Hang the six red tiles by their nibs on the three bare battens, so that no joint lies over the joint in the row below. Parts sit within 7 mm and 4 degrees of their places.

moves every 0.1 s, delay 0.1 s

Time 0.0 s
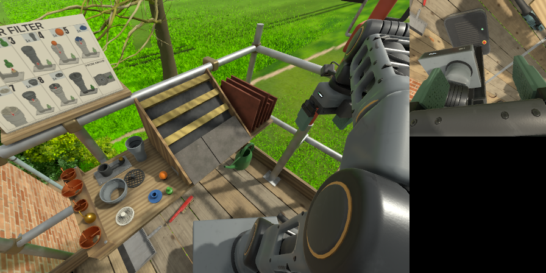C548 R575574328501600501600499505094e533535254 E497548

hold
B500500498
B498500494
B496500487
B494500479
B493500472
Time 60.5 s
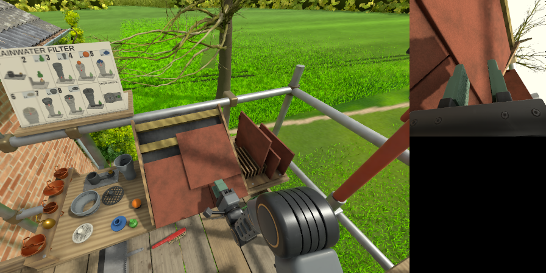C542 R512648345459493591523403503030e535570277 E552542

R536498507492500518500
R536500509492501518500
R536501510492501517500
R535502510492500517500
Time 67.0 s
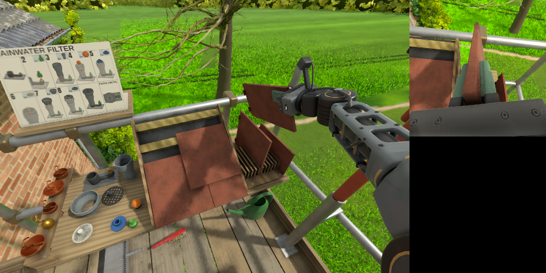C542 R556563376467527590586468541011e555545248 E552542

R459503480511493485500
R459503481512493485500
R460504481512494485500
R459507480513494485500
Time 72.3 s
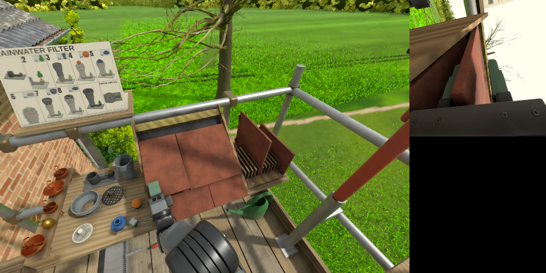C542 R447640339461467586510406468031e497583265 E552542

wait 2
R501502498497500499500
R502506495495500498500
R504511491492500497500
R505516487489500495500
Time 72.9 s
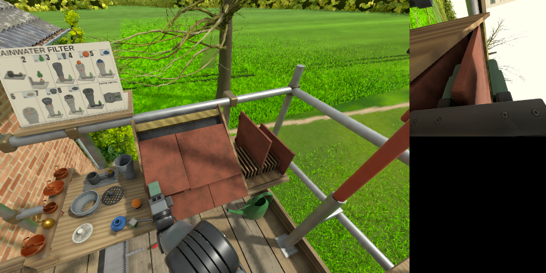C542 R447641338460469586509405470031e497583265 E552542

R506518484487501495500
R506517484488501495500
R506516483490500496500
R509512483493500498500
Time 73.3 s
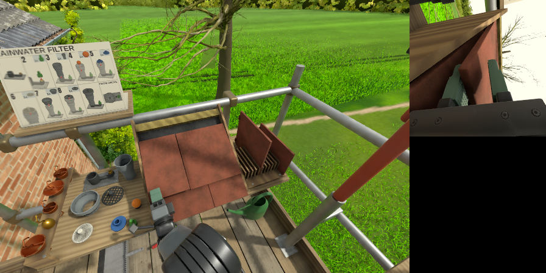C542 R448648333459485590503401485031e497579262 E552542

R516505486494500502500
R525499491494501506500
R538491499493501511500
R547488506492500515500
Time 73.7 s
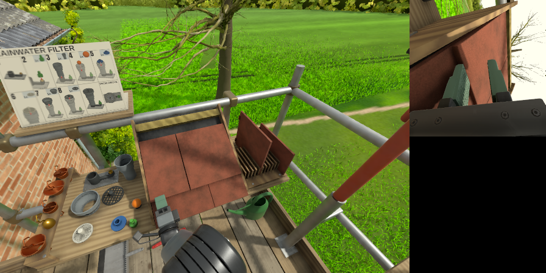C542 R455650328459493591506400495030e498575261 E552542

R551488511492500518500
R551491513493501518500
R551495515492501518500
R552496516492500518500
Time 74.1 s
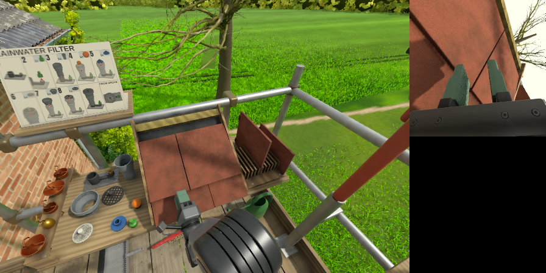C542 R475646332461494592530405506030e510568265 E552542

R553497516492500518500
R552497516492501518500
R551498516492501517500
R551498516492500517500
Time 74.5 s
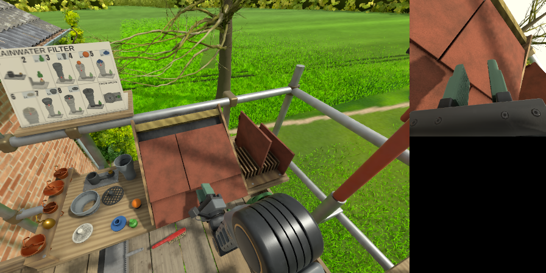C542 R498644339462495592554417517030e525565271 E552542

R552498516492500518500
R551497517492501518500
R551497518492501518500
R552497519492501518500
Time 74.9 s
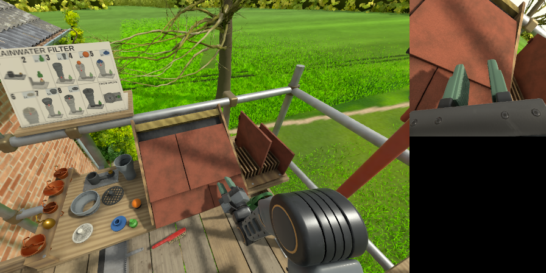C542 R520643346464496593573437526030e541564274 E552542

R553497520492500517500
R552496521492500517500
R552496522492501517500
R551496523492501517500
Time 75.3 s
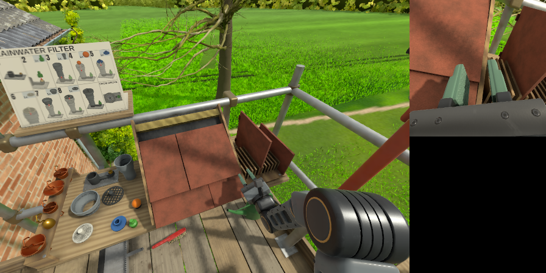C542 R542642354464498593586461532030e555565274 E552542

R551495523492501517500
R550495523493501516500
R542496525494501514500
R531497528495500512500
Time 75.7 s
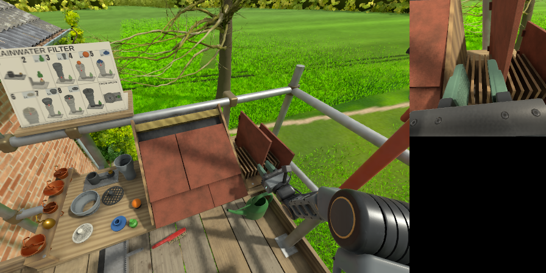C542 R564640364465500594593487534030e567568274 E552542

R513498531496500507500
R498499534498501503500
R488499537
R486500537
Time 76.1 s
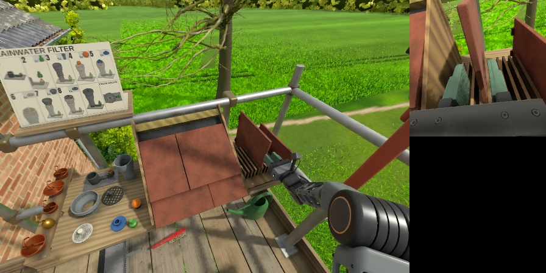C542 R571639377465501594594500535030e570575278 E551542

R487500531
R489500524
R492500515
R495500508
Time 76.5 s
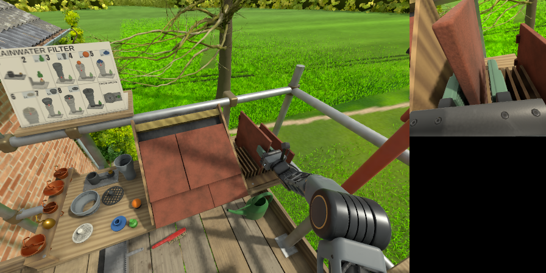C542 R567639391465501594594500535030e567582283 E552542

R498499503
hold
hold
R499499501500500500470
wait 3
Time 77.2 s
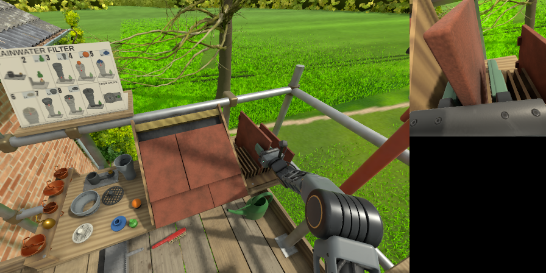C542 R566639393466501594594500534030e566583284 E552542

hold
hold
hold
hold
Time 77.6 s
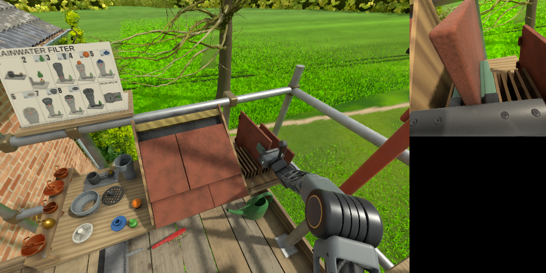C542 R566639393465501594594500535011e566583284 E552542

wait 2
R500494501498500499500
R500486500495500498500
R500475501490500496500
R499466501487500494500
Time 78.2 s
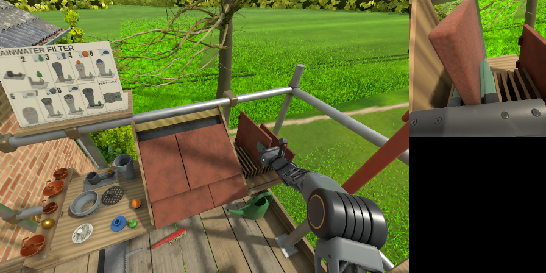C542 R565637393465507594594501535011e566581282 E552542

R498463503485500494500
R497462506485500494500
R496467511486500495500
R495472515488500495500
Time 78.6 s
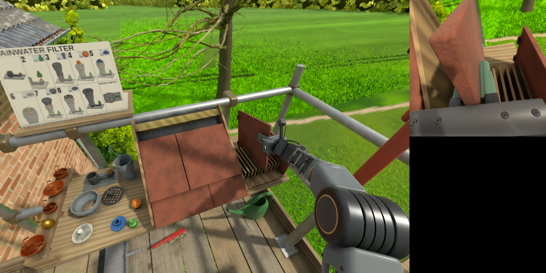C542 R564625395467535588594500535011e563571277 E552542

R494471517490500496500
R494462517493500497500
R498453510495500498500
R503449497497499498500
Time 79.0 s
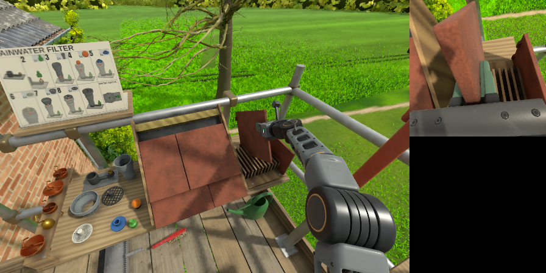C542 R562615402470553579594500535011e560574279 E552542

R508449483499498499500
R513449468498498498500
R513452461498497498500
R508456465500496497500
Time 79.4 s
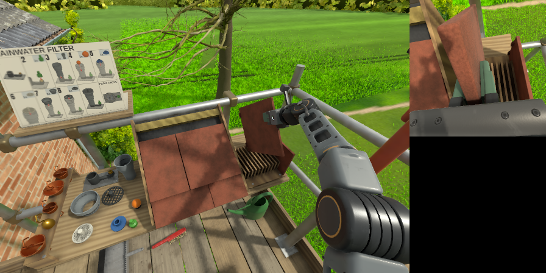C542 R565597394470560574593500537011e561568275 E552542

R501461470502495496500
R492464475505493493500
R483468479507491491500
R474473484509490490500
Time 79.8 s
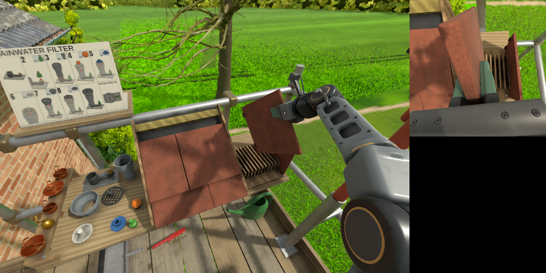C542 R565583382469563572589491546011e560556264 E552542

R469475488511490489500
R468476489512489488500
R468477488512489487500
R467481487512489487500
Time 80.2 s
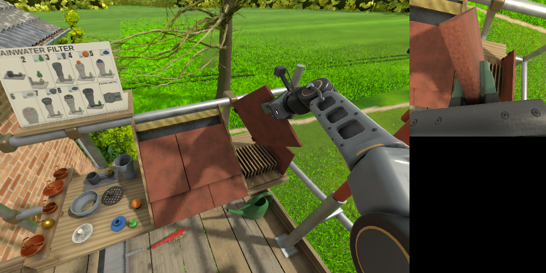C542 R552575377469559574577470556011e555550257 E552542

R466484486513490488500
R464487485514491488500
R464491485515492488500
R462495485516492489500
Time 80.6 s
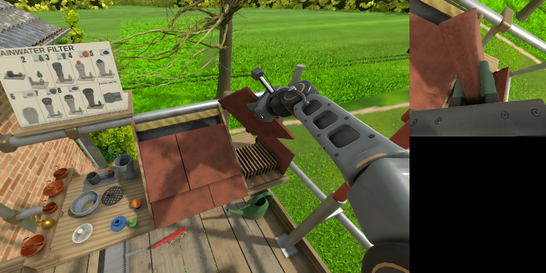C542 R537571372468552579561447559011e549545248 E552542

R461498484517493489500
R460500484518493489500
R464501484517494489500
R472501488514495491500
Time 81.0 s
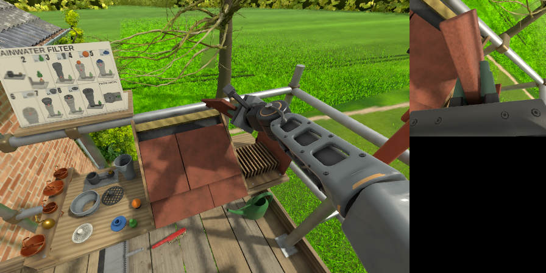C542 R522573367466541585548430553011e545541240 E552542

R478500490512497492500
R479498492512497493500
R478497492512496493500
R479496493512495493500
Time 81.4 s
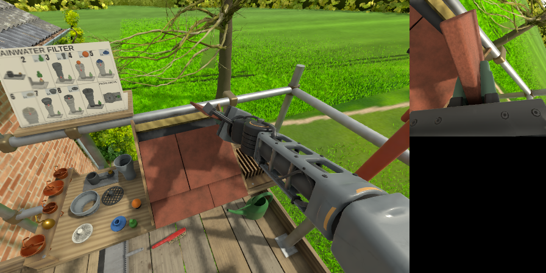C542 R509577362465531588536417543011e543540237 E552542

R480495494513496494500
R479496493515496494500
R473500492518496493500
R467506491520496493500
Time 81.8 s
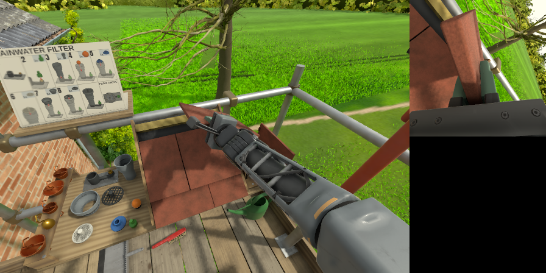C542 R499579359462522590527410533012e541540237 E552542

R462511491523498493500
R460514491526499493500
R459515491526500494500
R457516492526499495500
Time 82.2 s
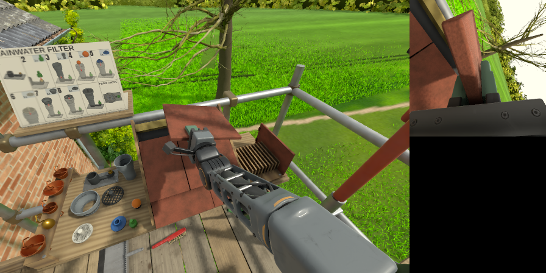C542 R483586356461501592518402509014e535543242 E552542

R456517493526499496500
R456517494526499496500
R458517495524500497500
R462518496521500497500
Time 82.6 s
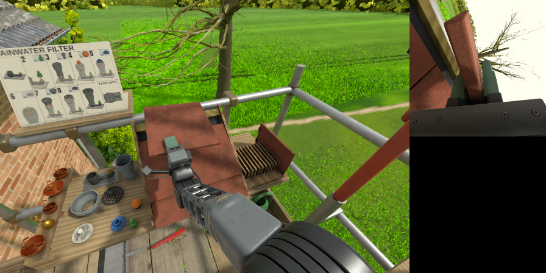C542 R464596354460477589513403480016e522552253 E552542

R471516498516500497500
R480512499512500498500
R491503499
hold
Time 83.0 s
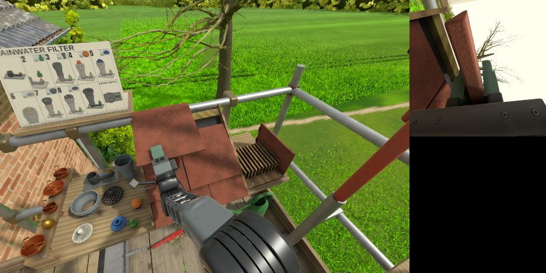C542 R452605353460467585510406468017e512563260 E551542

R501492499
hold
R500494500
R500498503505499499500
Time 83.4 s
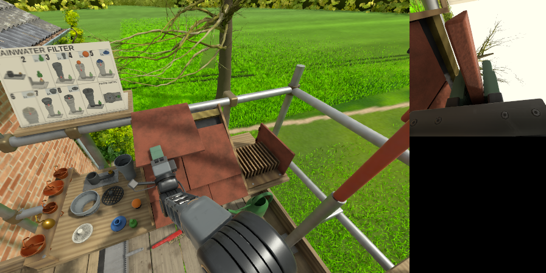C542 R452605353460467585510406468017e511564261 E552542

R501503507504499499500
R500510511503499499500
R499512512504499499500
R497512509
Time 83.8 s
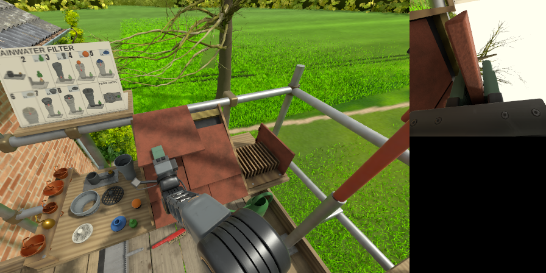C542 R452609357458470585510405471017e511566263 E552542

R496510507
R496509506
R496509505
R497512503505500499500
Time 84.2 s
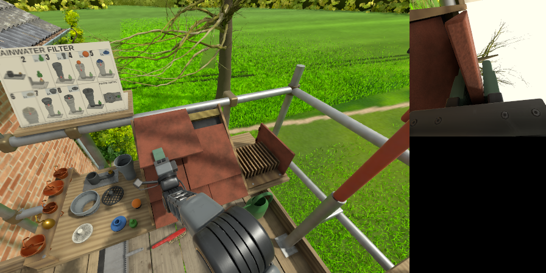C542 R450616360457470585510405472017e509572267 E552542

R499514501
R501514498505500500500
R502512497
R502506496506501500500
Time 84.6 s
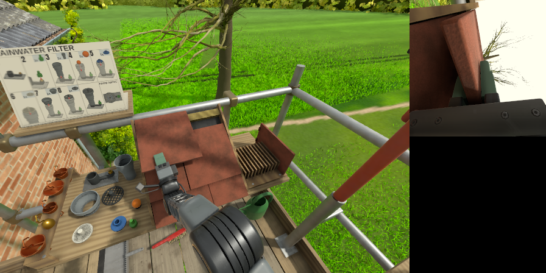C542 R450624361457470585510405472011e507578270 E552542

R502502496
hold
hold
hold
R502500495499501500519
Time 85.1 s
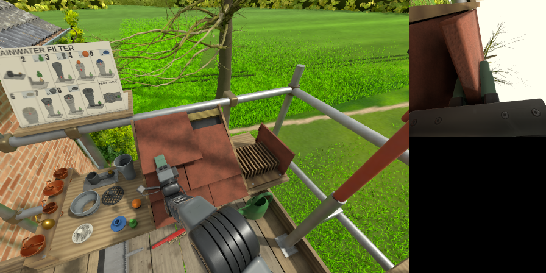C542 R450626361457468585511405470011e506580271 E552542

hold
hold
hold
hold
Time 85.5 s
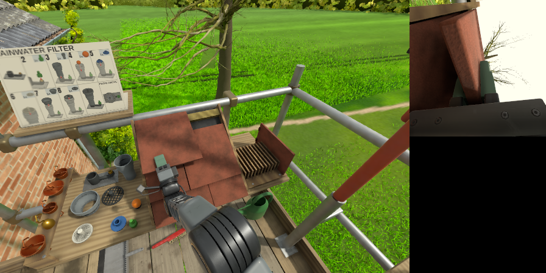C542 R450625361457469585511405471011e506580270 E551542

hold
hold
R501502497499500499500
hold
hold
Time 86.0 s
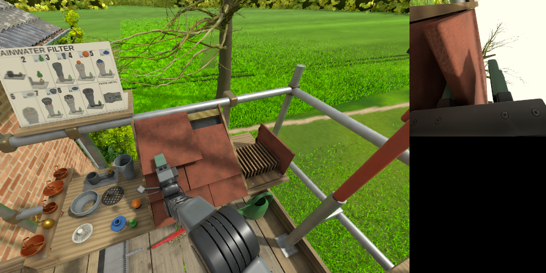C542 R450625360458467585511406469032e506580271 E552542

R502505496496500499500
R503508494494500498500
R504513491491500496500
R505518487487500495500
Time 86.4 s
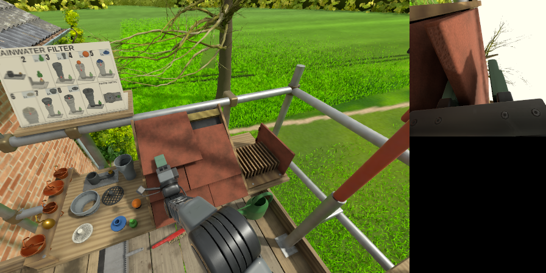C542 R450627360458471586510404472031e506579270 E552542

R505519485486500495500
R506519483488501496500
R507517482490501496500
R510514481493500498500
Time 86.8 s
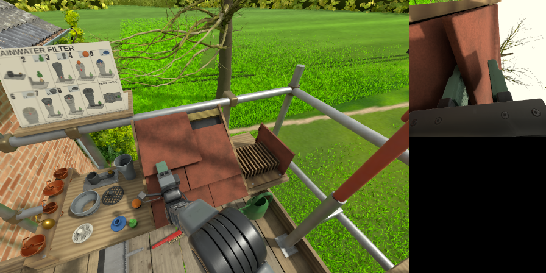C542 R452634355456487589504401488031e507575268 E552542

R520507484494500502500
R532502489493501506500
R544498493492501511500
R550498498493500514500
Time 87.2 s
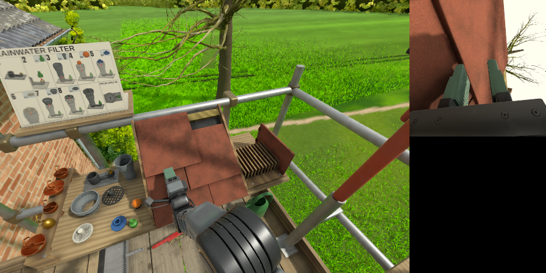C542 R462636350457493590510401497030e509570266 E551542

R554500501493500515500
R556501501492501515500
R555503502492501515500
R555505503493501515500
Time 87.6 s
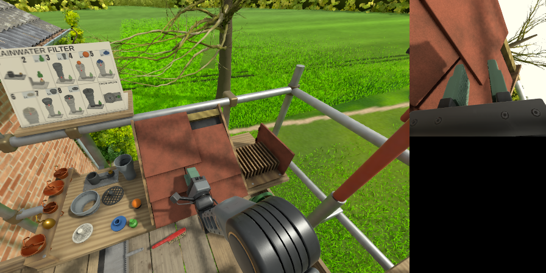C542 R482635350459493591529404506030e521564268 E552542

R555506504493500515500
R555506504493500514500
R555506504493501514500
R555507504493501515500
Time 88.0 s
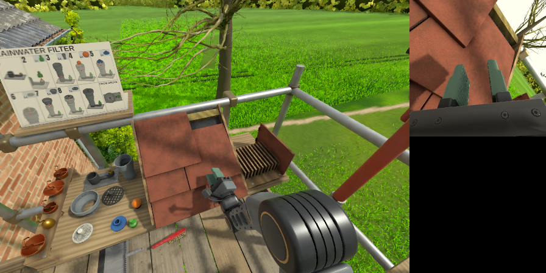C542 R508638352460494592551416517030e533563272 E552542

R555507504493501515500
R554507503493501515500
R554506504493500515500
R554506505493500515500
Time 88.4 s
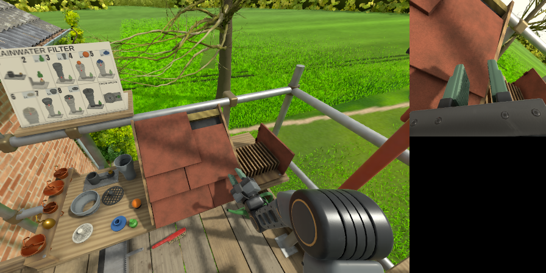C542 R529640353462495592566429523030e547564274 E552542

R555506506493501514500
R554506507493501514500
R554505509494501514500
R554506511494501514500
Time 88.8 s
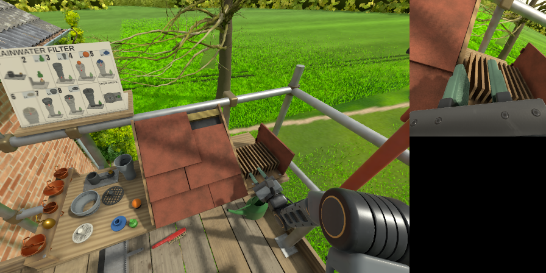C542 R555643356463497593581450530030e562567275 E552542

R553505512493501514500
R553505513493501514500
R553505513493501514500
R554505514493501514500
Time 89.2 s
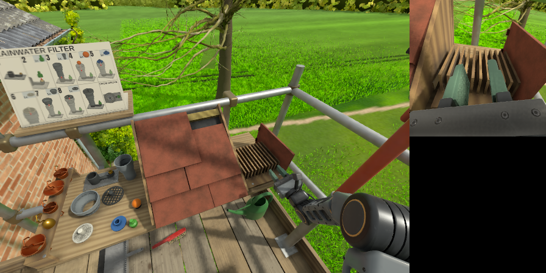C542 R578646361465498594590471533030e575573275 E552542

R553504514494501514500
R551504515494501513500
R541504518494500511500
R528503523496501509500
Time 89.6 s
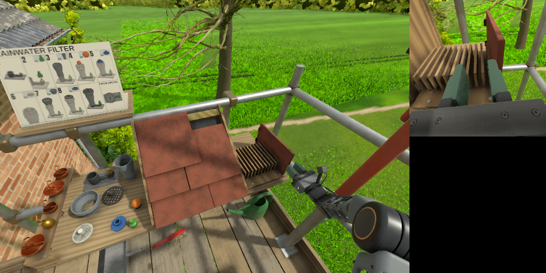C542 R600648368465500594593492535030e586582274 E552542

R510502529498501506500
R496501533
R487500536
R486499535
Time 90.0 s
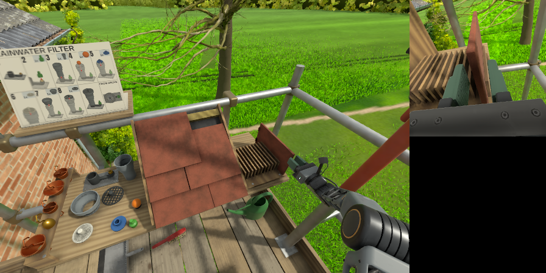C542 R603649380465501594594500535030e587592278 E552542

R487499531
R489499524
R492500515
R495500508
